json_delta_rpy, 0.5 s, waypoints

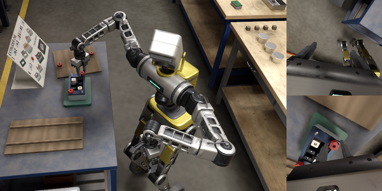R 226 -516 99, 0 0 -100, -97 -24 0, 39. L 360 241 182, 1 1 -100, -32 -95 -1, 110. Base. Camera 909 744 1320, -49 -51 -71, -76 65 6

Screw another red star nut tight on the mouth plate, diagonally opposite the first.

{"right": {"position": {"x": 0.3, "y": 0.3, "z": -0.3}, "rotation": {"roll": 0.0, "pitch": -0.1, "yaw": 38.0}}, "left": {"position": {"x": -0.8, "y": 0.8, "z": 0.0}, "rotation": {"roll": -0.4, "pitch": 0.2, "yaw": -0.6}}}
